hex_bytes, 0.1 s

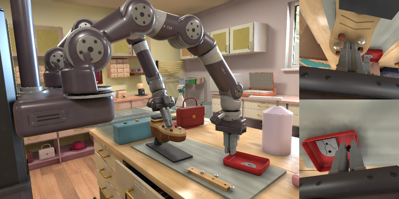R 287 306 729, 0 100 0, -70 0 71, 10. L 74 233 867, 24 86 -45, 88 0 47, 2. Base. Camera 1178, -1 14 99, 100 5 0

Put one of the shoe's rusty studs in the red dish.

7FF7F5874800800800FF9800800800800800800EF1800800800
